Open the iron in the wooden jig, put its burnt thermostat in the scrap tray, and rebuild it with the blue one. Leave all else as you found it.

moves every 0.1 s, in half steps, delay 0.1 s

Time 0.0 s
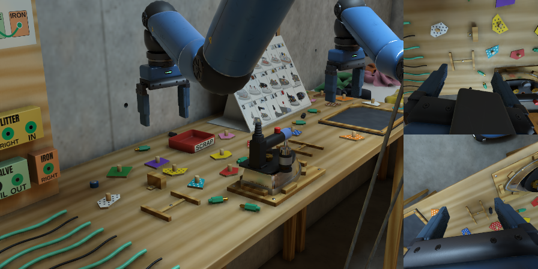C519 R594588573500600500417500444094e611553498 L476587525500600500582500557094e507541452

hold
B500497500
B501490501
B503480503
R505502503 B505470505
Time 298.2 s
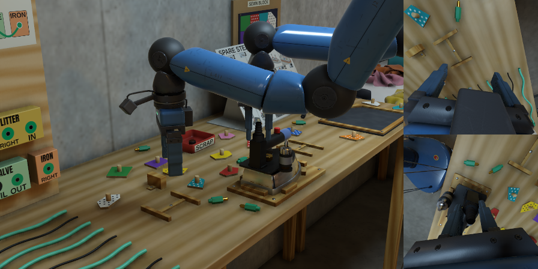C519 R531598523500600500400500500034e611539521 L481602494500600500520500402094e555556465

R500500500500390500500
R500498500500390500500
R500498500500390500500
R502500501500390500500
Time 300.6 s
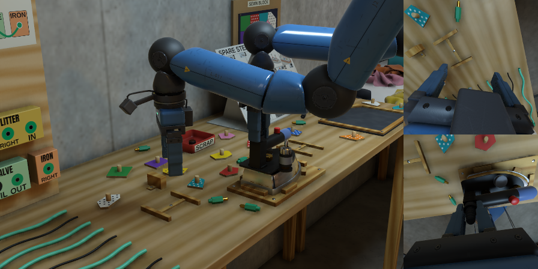C519 R531599523500600500571500570026e611539521 L481602494500600500520500402094e555556465

R500500500500610500500
R500500500500610500500
R500498500500610500500
R502498501500610500500
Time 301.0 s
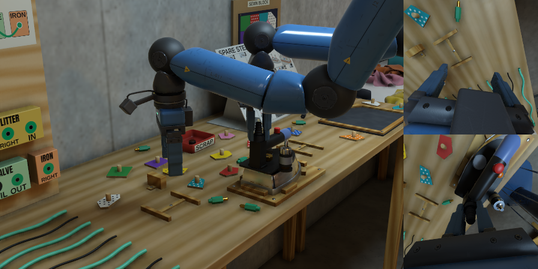C519 R531599523500600500600500494025e611539521 L481602494500600500520500402094e555556465

R502500501500610500500
R502500501501612498500
R502500501501610498500
R503500499500610500500
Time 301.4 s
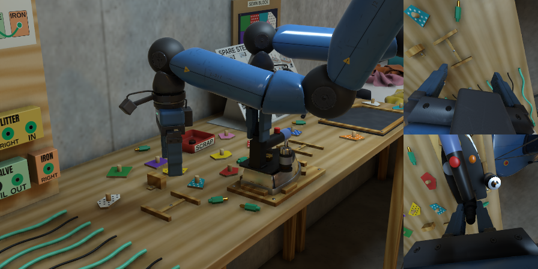C519 R531599523500600500562500422025e611539521 L481602494500600500520500402094e555556465

R503498499500610500500
R503498499500610500500
R503500499500610500500
R503498499500610500500
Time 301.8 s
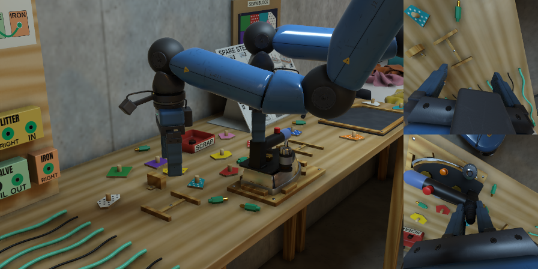C519 R531599524500600500484500401025e611539521 L481603494500600500520500402094e555556465

R503498499500612500500
R501498498500612500500
R501498498500610500500
R501498498500610500500
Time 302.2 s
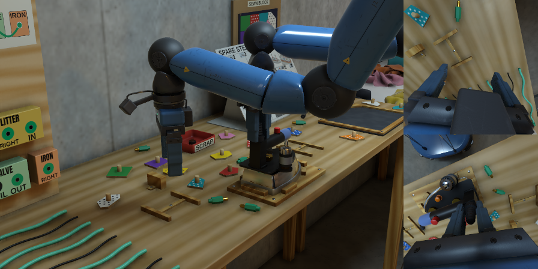C519 R531599524500600500416500446025e611539521 L481603494500600500520500402094e555556465

R501500498500610500500
R501498498500610500500
R501498498500610500500
R501498498500610500500
